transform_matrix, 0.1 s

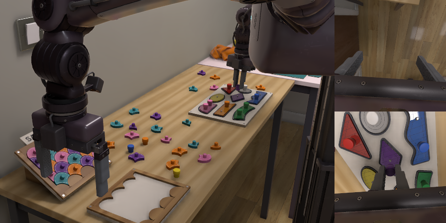R 102 -581 69, 4 5 -100, -80 60 0, 19. L 463 408 235, 0 0 -100, -93 36 0, 110. Base. Camera 251 950 609, 9 -91 -40, -99 -10 1
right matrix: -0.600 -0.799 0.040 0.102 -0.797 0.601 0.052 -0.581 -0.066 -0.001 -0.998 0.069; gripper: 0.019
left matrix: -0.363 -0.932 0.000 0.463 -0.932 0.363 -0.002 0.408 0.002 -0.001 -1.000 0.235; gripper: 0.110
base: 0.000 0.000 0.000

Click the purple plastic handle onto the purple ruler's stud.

right matrix: -0.600 -0.799 0.041 0.101 -0.798 0.601 0.052 -0.582 -0.066 -0.001 -0.998 0.058; gripper: 0.000
left matrix: -0.363 -0.932 0.000 0.463 -0.932 0.363 -0.003 0.408 0.003 -0.001 -1.000 0.235
